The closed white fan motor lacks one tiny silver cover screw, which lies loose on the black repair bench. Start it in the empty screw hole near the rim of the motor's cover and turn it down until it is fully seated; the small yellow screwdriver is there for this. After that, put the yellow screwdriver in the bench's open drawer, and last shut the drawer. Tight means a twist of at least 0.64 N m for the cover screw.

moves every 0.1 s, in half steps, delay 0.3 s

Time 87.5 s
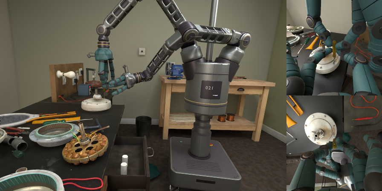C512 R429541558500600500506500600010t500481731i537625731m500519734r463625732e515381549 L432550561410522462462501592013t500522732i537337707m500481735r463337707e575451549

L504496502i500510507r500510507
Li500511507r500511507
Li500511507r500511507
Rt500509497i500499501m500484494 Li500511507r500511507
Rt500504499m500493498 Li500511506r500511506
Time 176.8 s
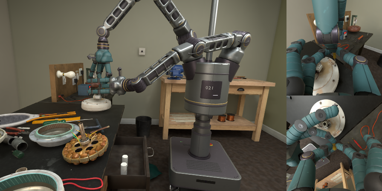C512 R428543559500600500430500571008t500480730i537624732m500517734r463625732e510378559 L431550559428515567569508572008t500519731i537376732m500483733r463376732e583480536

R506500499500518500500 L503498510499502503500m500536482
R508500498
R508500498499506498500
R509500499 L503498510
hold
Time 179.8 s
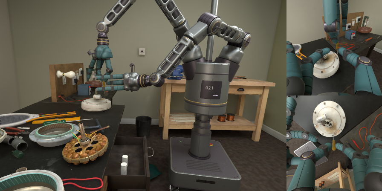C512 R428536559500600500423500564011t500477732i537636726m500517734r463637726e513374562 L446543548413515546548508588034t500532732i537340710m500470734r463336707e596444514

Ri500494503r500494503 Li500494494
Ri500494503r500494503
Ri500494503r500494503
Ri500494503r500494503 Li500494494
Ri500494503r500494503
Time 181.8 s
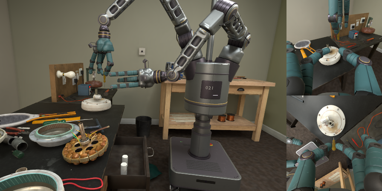C512 R431523554497600498425499566011t500477732i537617736m500517734r463618736e523364565 L471534535407516533535508593034t500532732i537340710m500471734r463336707e617426499

R552504427494512513500 L600488453502490496500e562466475
R553504425494512513500 L600490453501490495500e564466479
R553502425494512513500 L600488453501488495500e563468481
R551502426493510511500 L600488453501488495500e564468483
R552504427493510511500 L600488453502488496500e564472483
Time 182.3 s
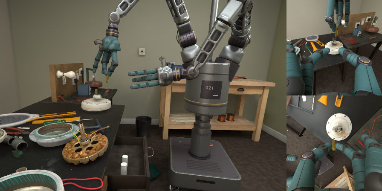C512 R444523533484599495433493574011t500477732i537617736m500517734r463618736e535358561 L499531520404521521523505597034t500532732i537340710m500471734r463336707e633414493

R552506427493510511500 L598488454501488497500e564472486
R551508426492512514500 L599488451501488497500e566472489
R551510426492512514500 L599488451501488495500e566470494
R552512427491510512500 L602490452501488495500e567472495
R550512427491510512500 L600488453501486495500e570472496
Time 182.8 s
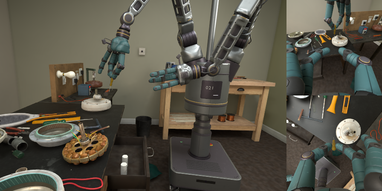C512 R456526513472596491443491581011t500477732i537617736m500517734r463618736e549358550 L524529507403525509510504599034t500532732i537340710m500471734r463336707e650404490

R549514429491510512500 L600488453502486496500e566474498
R550516427491510512500 L599488451501486497500e561474501
R551518428491508512500 L601490450500488496500
R551520428491508512500 L599490451501488495500
R551522428488508512500 L600488453501486495500
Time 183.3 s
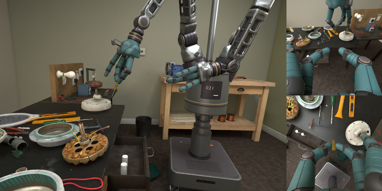C512 R468530494461591488453491588011t500477732i537617736m500517734r463618736e566363534 L550527493404529497497503600034t500532732i537340710m500471734r463336707e668395490

R551522428488510512500 L600488453501486495500e564474514
R549522429488510512500 L598488454500486496500e559476514
R550522427489508513500 L599488451500486496500e557478515
R548522428489508513500 L601490450501486495500e560478518
R549522429491508512500 L599490451501486495500e556478520
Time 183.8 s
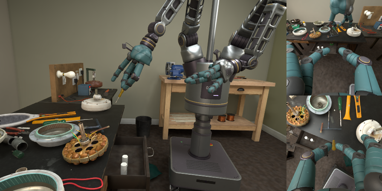C512 R480537475450586485462494592011t500477732i537617736m500517734r463618736e587375518 L575525480407534485485503599034t500532732i537340710m500471734r463336707e685387493

R545522434490508511500 L601490450501486495500e554480521
R542526441492506510500 L600488453500486496500e553480522
R529530455492504510500 L600488453500486496500e549480524
R523534468493502509500 L595488453501486495500
R513538483 L586488457501486495500
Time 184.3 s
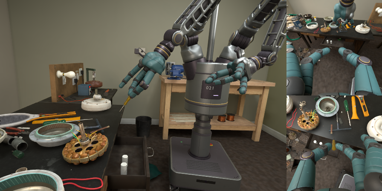C512 R491544458442580484470498596011t500477732i537617736m500517734r463618736e614396506 L599524468411538475474503597034t500532732i537340710m500471734r463336707e700381499

R508540490 L579490461500488496500
R501540497 L561492469500490496500
R498534501497500499500 L546494475501492497500
R499520503 L523494489
hold
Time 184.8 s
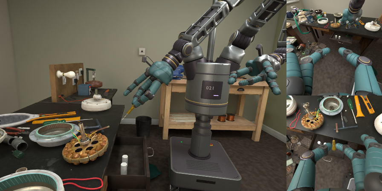C512 R495554451438576483473499596011t500477732i537617736m500517734r463618736e621409501 L622522456416542465463503593034t500532732i537340710m500471734r463336707e711376506

R499496503 L499496503
hold
hold
hold
R498498501 L498498504
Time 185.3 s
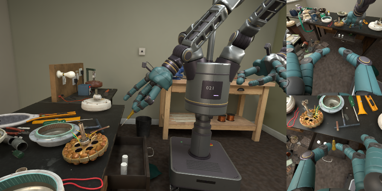C512 R495558451438576482473500596011t500477732i537617736m500517734r463618736e619410500 L626521453417543463461503592034t500532732i537340710m500471734r463336707e712375507

R497498502 L495498503
hold
hold
hold
R504510479500504500500
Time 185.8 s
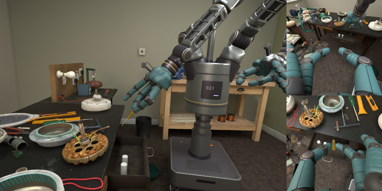C512 R495558451438577483473500596011t500477732i537617736m500517734r463618736e618410500 L626522453417543463461503592034t500532732i537340710m500471734r463336707e712376507

R507524457500508500500
R510538443501512502500
R511544447499510503500
R509558467499506503500
R503568489
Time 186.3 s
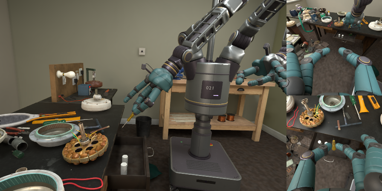C512 R496562446438577485477500597011t500477732i537617736m500517734r463618736e628427497 L626522453417543463461503592034t500532732i537340710m500471734r463336707e712375507

R498574501 L498496504
R494572501
R491564501
R488556503
R482550501497498499500 L499496503
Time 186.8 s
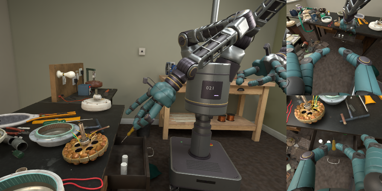C512 R497582440437577489482499598011t500477732i537617736m500517734r463618736e631450494 L626522453417543463461503592034t500532732i537340710m500471734r463336707e712375507

R480550502
R478546502
R482542501499498498500
R488532503499498494500
R493520504501500490500
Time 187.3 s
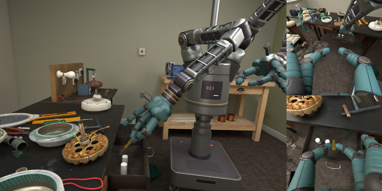C512 R492596440437576489482499598011t500477732i537617736m500517734r463618736e625460492 L626521453417543463461503592034t500532732i537340710m500471734r463336707e712375507

R497510502501500486500
R499506503502500483500
R499506503503498482500
R499506503504500484500
R499506503504500484500
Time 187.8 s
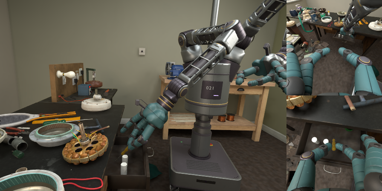C512 R491603440443582489481500598011t500477732i537617736m500517734r463618736e613456489 L626521453417543463461503592034t500532732i537340710m500471734r463336707e712375507

R502506503503500482500
R499506503502500480500
R498508504503500477500
R498512504504500475500
R497514502504500472500
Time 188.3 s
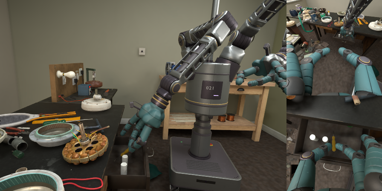C512 R492605440456589492481499598011t500477732i537617736m500516734r463618736e599448487 L626521453417543463461503592034t500532732i537340710m500471734r463336707e712375507

R499516503504500472500
R497516502504500472500
R498518501504500472500
R497518502503498473500
R498518504502498476500i500493502r500493502
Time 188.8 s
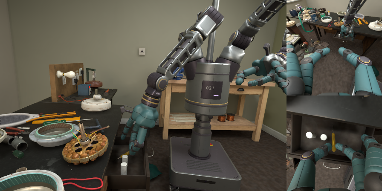C512 R492610440477597497481499598011t500477732i537617736m500516734r463618736e579446487 L625521453417543463461503592034t500532732i537340710m500471734r463336707e712375507

R498518504502500480500
R498516501502500483500r500493502
R498512501502500487500i500493502r500493502
R499506503i500493502r500493502
R501500502498500497500i500493502r500493502
